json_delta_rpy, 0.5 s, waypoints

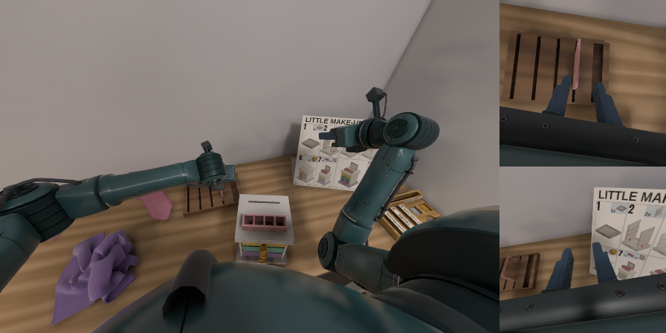R 464 -363 305, 84 6 -55, 7 -100 0, 29. L 517 -22 142, 56 -8 -83, -13 -99 1, 34. Base. Head -15 44. Camera 109 -21 588, 69 -19 -69, -26 -97 0

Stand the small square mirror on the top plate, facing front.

{"right": {"position": {"x": 0.0, "y": 0.1, "z": 0.0}}, "left": {"position": {"x": 12.2, "y": 3.6, "z": -12.1}, "rotation": {"roll": 0.7, "pitch": 0.2, "yaw": 6.9}}, "base": {"forward": -0.1, "left": 0.1, "turn_left": 0.0}, "head": {"pan": 0.1, "tilt": 0.0}}
